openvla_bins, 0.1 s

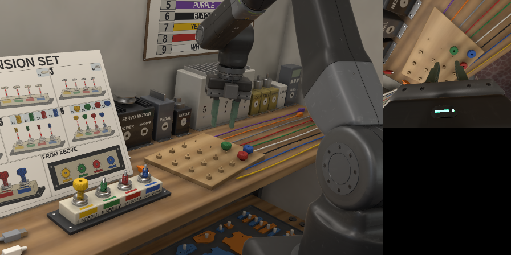R 82 -14 1212, -12 93 33, 99 7 15, 37. Base. Camera 492, 11 -93 -34

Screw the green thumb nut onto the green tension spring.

130 136 136 129 123 127 85 128 128 128
